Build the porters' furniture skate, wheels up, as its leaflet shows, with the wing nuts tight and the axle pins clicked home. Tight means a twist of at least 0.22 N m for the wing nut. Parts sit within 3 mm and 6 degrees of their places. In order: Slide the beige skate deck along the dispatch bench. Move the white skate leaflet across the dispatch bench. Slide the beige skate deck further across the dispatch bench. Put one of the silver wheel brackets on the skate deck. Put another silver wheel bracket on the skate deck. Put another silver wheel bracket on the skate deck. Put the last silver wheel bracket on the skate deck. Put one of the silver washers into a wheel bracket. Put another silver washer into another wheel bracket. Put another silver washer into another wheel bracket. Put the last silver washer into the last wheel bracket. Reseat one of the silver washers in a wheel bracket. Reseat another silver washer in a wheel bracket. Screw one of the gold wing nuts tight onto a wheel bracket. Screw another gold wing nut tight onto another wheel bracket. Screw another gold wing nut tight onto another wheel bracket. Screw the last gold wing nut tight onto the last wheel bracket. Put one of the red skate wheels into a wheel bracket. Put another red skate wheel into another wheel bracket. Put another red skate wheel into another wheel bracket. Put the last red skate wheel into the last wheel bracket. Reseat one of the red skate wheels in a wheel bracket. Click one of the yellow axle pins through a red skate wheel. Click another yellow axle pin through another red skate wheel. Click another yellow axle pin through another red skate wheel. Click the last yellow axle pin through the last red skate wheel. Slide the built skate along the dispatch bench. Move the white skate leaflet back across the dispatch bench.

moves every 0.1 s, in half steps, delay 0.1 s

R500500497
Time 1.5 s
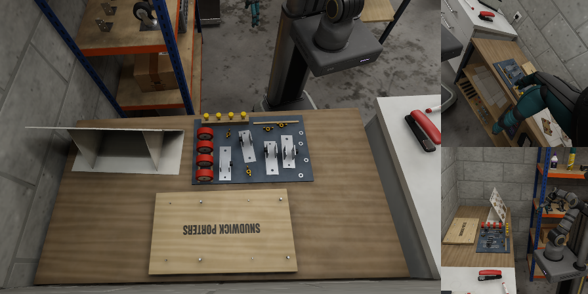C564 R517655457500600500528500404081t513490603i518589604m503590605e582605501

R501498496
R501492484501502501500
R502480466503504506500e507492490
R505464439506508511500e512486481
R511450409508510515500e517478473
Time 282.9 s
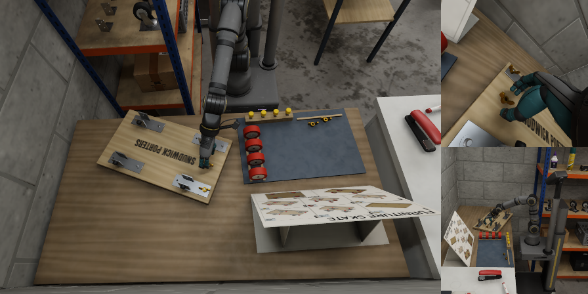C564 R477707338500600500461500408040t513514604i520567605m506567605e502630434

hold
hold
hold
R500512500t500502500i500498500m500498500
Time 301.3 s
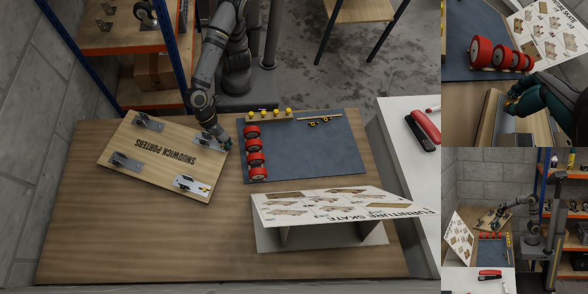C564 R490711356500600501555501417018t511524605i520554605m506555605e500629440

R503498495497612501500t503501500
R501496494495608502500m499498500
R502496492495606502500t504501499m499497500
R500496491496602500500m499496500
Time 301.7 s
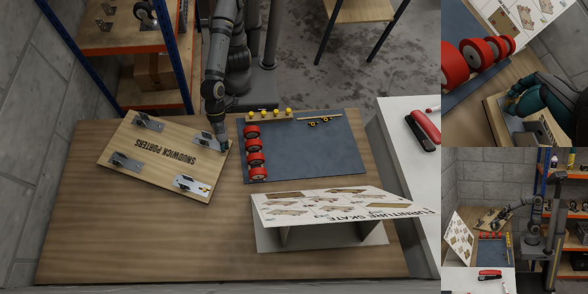C564 R490711356500600502508502400019t511524605i520554605m506557606e499629449

R500496491496600500500t505502499
R497496492497598501500m499495499
R497498494497592501500m499495498
R497496494497586501500t507504500
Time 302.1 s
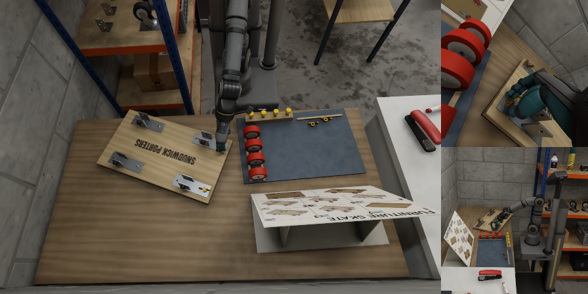C564 R490711355500600501454501411021t510522604i520554605m506556606e508629449

R496496495497578501500m499494498
R496496495497572501500t509506500m498494498
R495498497497564501500
R496498498499556502500t511507499m498493497
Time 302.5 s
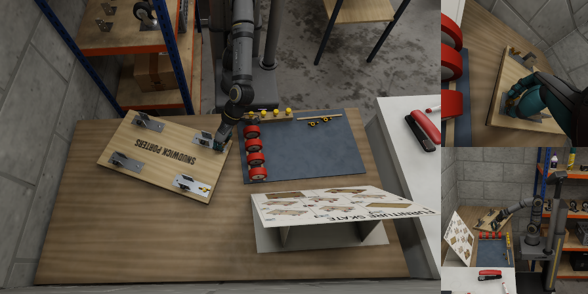C564 R490711354500600500424500435022t508521605i520554605m506556606e508629444

R496498498500548500500t512508499
R496498500500542500500t514509499
R496498500500532500500t515509498m498492496
Rt516510498
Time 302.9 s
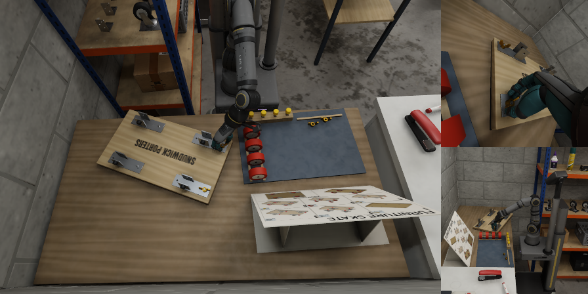C564 R490711354500600500412500452022t507521605i520554605m507556606e506629439

Rt517511498
Rt518512497m497491496
hold
Rt519513497
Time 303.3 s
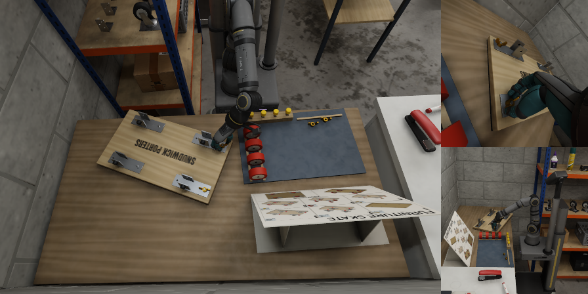C564 R490711354500600500410500455021t508521605i520554605m506556606e506629438

Rt520512496i500501500m497491495
R497498501500484500500t521507497i500507500m497497496
R498496504500456500500t521500497i500512500m497504496
R498484504500442500500t521499497m497506497
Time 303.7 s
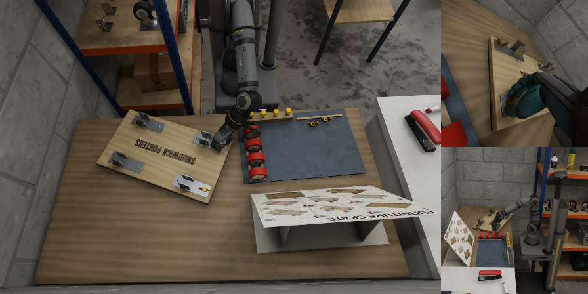C564 R490711354500600500412500452024t510521604i520558606m505557605e506629439

R501468503500444500500t520498497m497506498
R513444493500444500500t507498499m497505500
R533420484500434500500t489494502m501504502
R555424472500418500500t484494503m503503503
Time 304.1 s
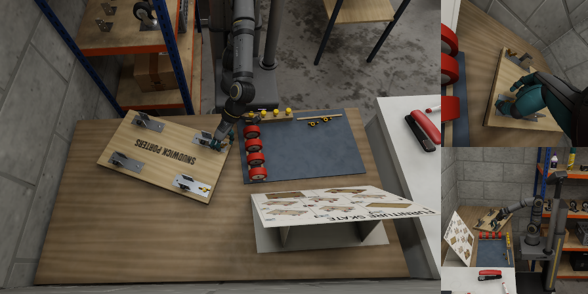C564 R490706354500600500431500428035t529518602i520566606m501565603e509629446

R574446466500402500500t486496502
R585472463500392500500m502500501
R591488464500388500500t497499500
R595496466498386499500m501500500
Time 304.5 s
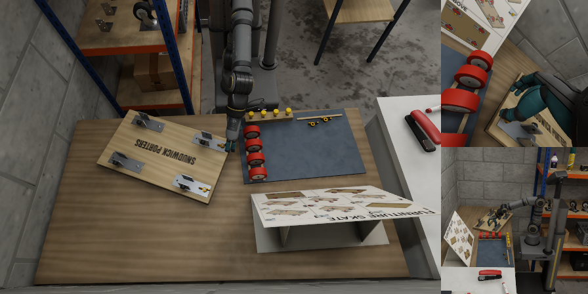C564 R501698349500600501473501404042t513512605i520566606m505567605e508629451

R599498470498384499500
R602500477498384499500
R606500483499384497500
R608500488499384497500
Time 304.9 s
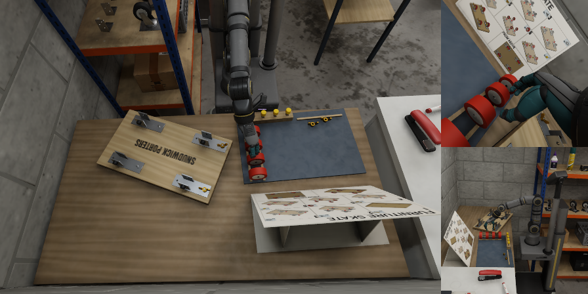C564 R518697345499600501538501408042t513512605i520566606m505567605e504629443

R610500497499384497500
R610500506499382497500
R610500514499382497500
R607500524501382498500
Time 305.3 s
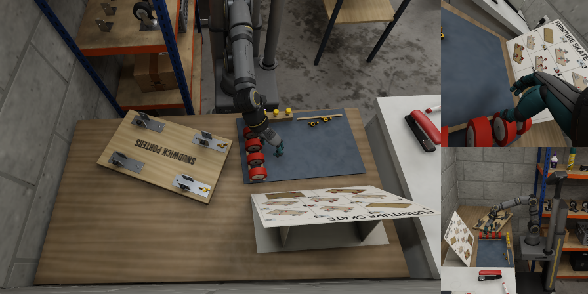C564 R534697345499600500584501446042t513512605i520566606m505567605e505630432

R604500534501384498500
R600500541501384498500
R597500548502384496500
R591500554501384498500
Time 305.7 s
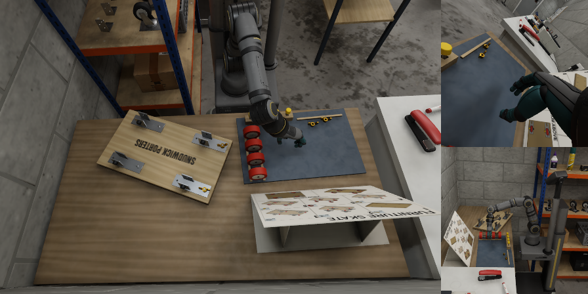C564 R548697350499600500600501496042t513512605i520566606m505567605e507633424

R586500561503384499500
R578500566503386499500
R574500570503386499500
R568500574501386498500
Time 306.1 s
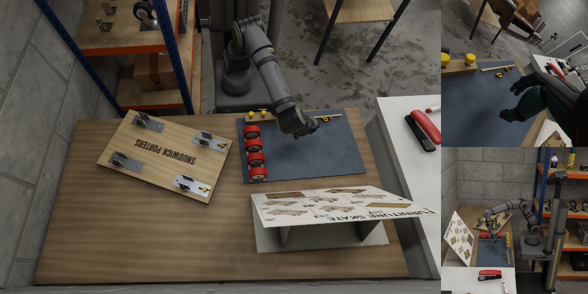C564 R563697360499600500580500560042t513512605i520566606m505567605e513638413

R564500576501386498500
R559512578500386500500
R554532578500386500500
R545560569502400501500
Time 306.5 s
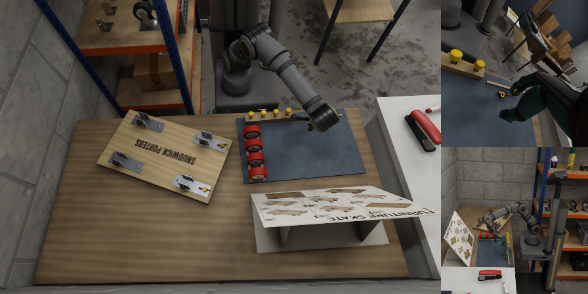C564 R573699372500600500532501595042t513512605i520566606m505567605e521643408

R534584556502420501500
R519578537502448501500
R509552521500470500500
hold
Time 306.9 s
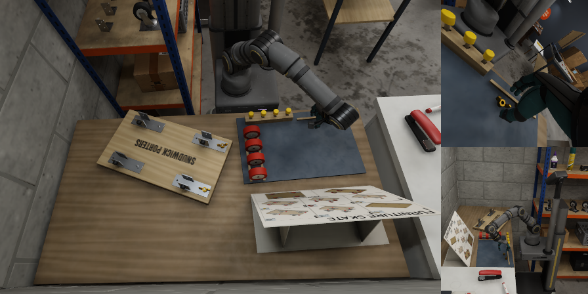C564 R577709378499600500499500600042t513512605i520566606m505567605e526646406

hold
hold
hold
R497514501501500498500t500501500i500499500m500499500
R496526500t500505500i500495500m500495500
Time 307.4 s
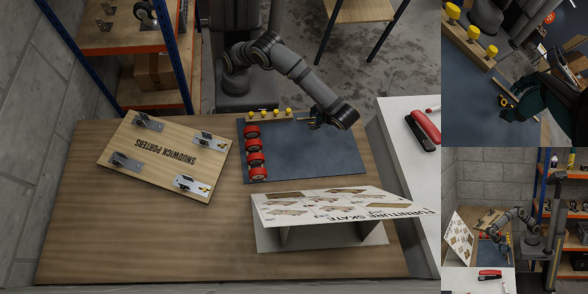C564 R577711379499600500495500600042t513512605i520566606m505567605e527647406

R496534500
R496532500t500505500i500495500m500495500
R497524501t500505500i500494500m500495500
Rt500505500i500494500m500495500
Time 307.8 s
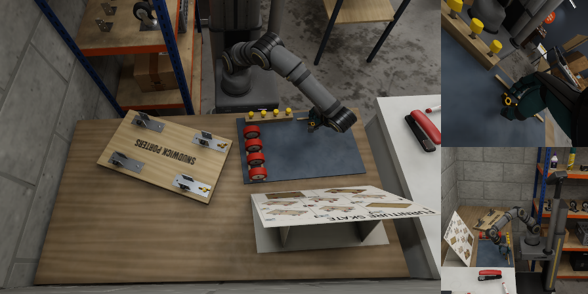C564 R577716379500600500495500600033t513516605i520561606m505562605e527648405

Rt500505500i500494500m500495500
Rt500505500i500494500m500495500
Rt500505500i500494500m500495500
Rt500505500i500494500m500495500
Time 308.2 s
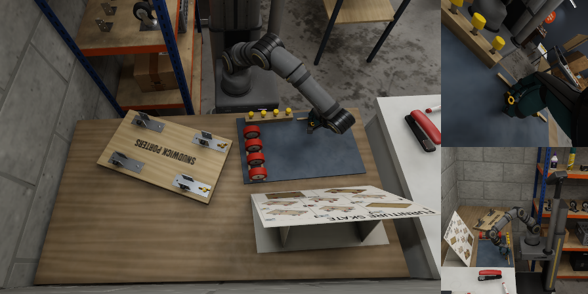C564 R577717379500600500495500600020t513522605i520554606m505556605e527648405

Rt500505500i500494500m500495500
Rt500505500i500494500m500495500
Rt500501500i500499500m500495500
Rt500505499i499497499m500499499
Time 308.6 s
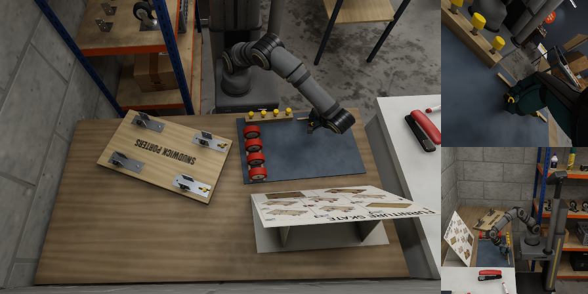C564 R577717379500600500495500600010t513526605i520548606m505550606e527648405

Rt501510497i499495498m500498498
Rt501514495i499494497m500496497
R496494498500502500500
R489470499500504500500t501511497m499494498
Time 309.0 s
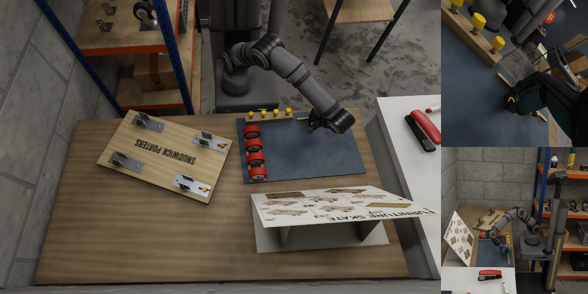C564 R577717379500600500495500600008t513528605i520547606m506550605e527648405

R476440499500510500500t501510497m499494497e483472525
R446408499500524500500
R415396498500540500500
R375414498500558500500
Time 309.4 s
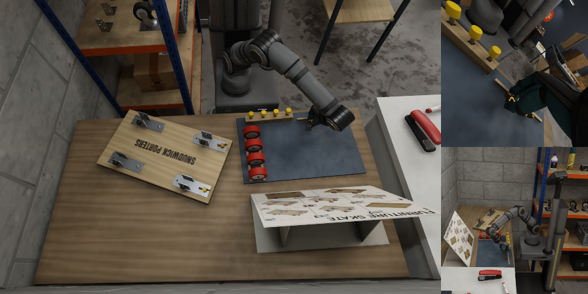C564 R574711379500600500500500600007t513529604i520546605m505550605e525645407

R347444499500572500500
R326472500503580499500
R319488500503584499500
R316496499502586501500
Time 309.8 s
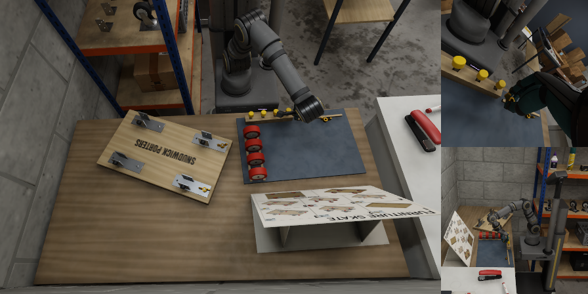C564 R554700379500600499532500595007t513529604i520546605m505550605e512635420

R316500499502586501500
R316500498500588500500
R315500500500588500500
R315500500500586500500
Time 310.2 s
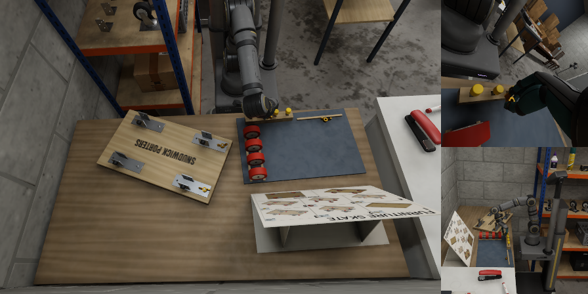C564 R527700379501600500570500572007t513529604i520546605m505550605e505630432

R315500500502586501500
R316500499502586501500
R316500498501586503500
R314500498501586503500
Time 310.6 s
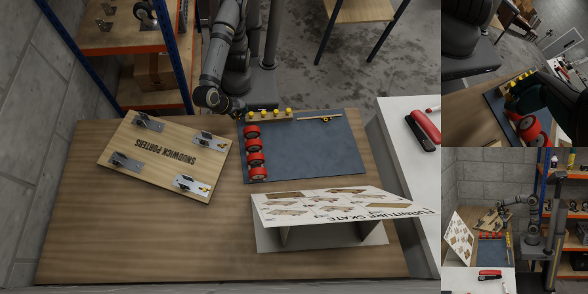C564 R496699379501600500596499528007t513529604i520546605m505550605e500630436

R314500498501586503500
R313502499502586501500
R315502500502588501500
R316502499501588503500
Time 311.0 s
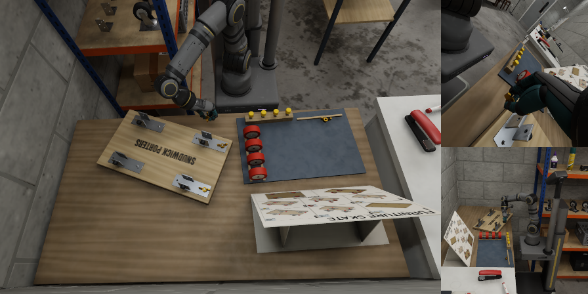C564 R468699378501600500599499484007t513529604i520546605m505550605e494631431

R316500499501588503500
R314500498501586503500
R321506497499582502500
R359528498499566502500
